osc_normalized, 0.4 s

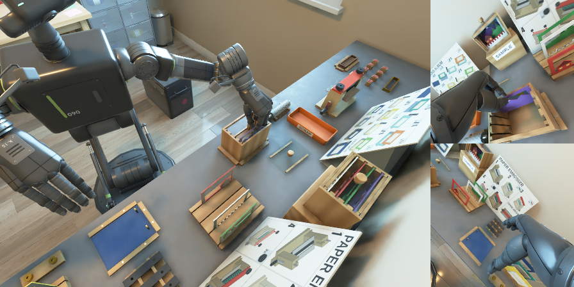R 450 -34 271, 0 0 -100, 85 52 0, 96, tips 15 -12 123, 21 106 124, 4 106 125, -13 107 122, -28 104 102. L 403 472 131, 9 4 -99, -93 -35 -10, 0, tips 15 -41 125, 16 -54 126, 6 -44 67, -10 -41 60, -22 -41 54. Base. Camera 761 134 675, -52 28 -80, 46 89 1

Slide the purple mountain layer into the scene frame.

[0.000, 0.000, 0.000, 0.000, 0.000, 0.000, -1.00, 0.000, 0.000, 0.000, 0.000, 0.000, 0.000, 0.000, 0.000, 0.000, 0.000, 0.000, 0.000, 0.000, 0.000, 0.000, -0.003, -0.002, -0.032, 0.000, 0.000, 0.000, 0.99, 0.000, 0.000, 0.000, 0.000, 0.000, 0.000, 0.000, 0.000, 0.000, 0.000, 0.000, 0.000, 0.000, 0.000, 0.000, 0.000, 0.000, 0.000]
